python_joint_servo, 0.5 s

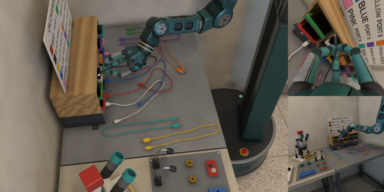R joints -33 8 98 23 -58 55, 550 290 193, 90 21 -39, 39 -80 46, 0, tips 0 -9 153, 9 5 153, -5 3 153. Torso joints 735. Base. Camera 245 1081 1058, 13 -61 -78, -99 -14 -6
arm.servo_j([-0.568, 0.144, 1.708, 0.405, -1.006, 0.959])
arm.gripper.move(0.000)
arm.move_thumb(0.000, -0.009, 0.153)
arm.move_index(0.009, 0.005, 0.153)
arm.move_middle(-0.005, 0.003, 0.153)
torso.move(0.735)
base.move(0.000, 0.000, 0.000)

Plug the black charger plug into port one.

arm.servo_j([-0.659, -0.007, 1.874, 0.310, -1.039, 1.093])
arm.move_thumb(0.000, -0.006, 0.152)
arm.move_index(0.003, 0.001, 0.150)
arm.move_middle(-0.002, 0.001, 0.152)
